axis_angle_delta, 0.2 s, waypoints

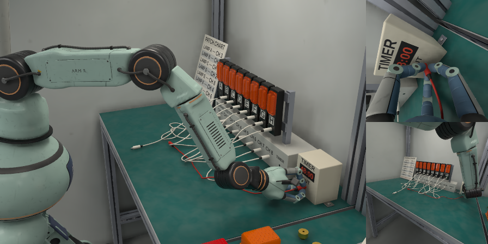R 684 -320 34, 92 3 -40, -40 -2 -92, 5, tips 0 -11 142, 6 7 145, -9 7 146. Base. Camera 24 -1136 681, 32 86 -40, 94 -35 -2

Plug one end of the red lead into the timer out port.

position: -0.4 0.1 -0.2; rotation: -0.37 0.79 0.49 0.8; gripper: 1.9; thumb: 0.0 1.5 -0.8; index: -2.6 -1.9 -2.5; middle: 2.9 -1.9 -2.5
base: 0.0 0.0 0.0
